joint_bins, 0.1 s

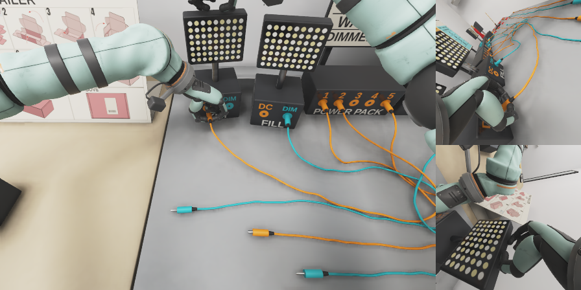R joints 108 35 -44 68 97 -84 -16, 702 4 1041, 57 -8 -82, 14 99 0, 8, tips 14 25 90, 15 54 91, 6 37 62. L joints 102 49 -76 86 125 -62 -11, 593 18 844, 1 0 -100, -17 99 -1, 0, tips 15 -30 89, 16 -48 91, 6 -37 53. Torso joints 113. Base. Head 0 34. Camera 245 0 1203, 61 0 -79, 0 -100 0

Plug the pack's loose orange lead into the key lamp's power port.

127 128 128 129 128 128 128 26 128 128 128 128 128 128 128 128 128 127 127 129 124 129 127 125 0 128 128 128 128 128 128 128 128 128 128 128 128 128 128 128
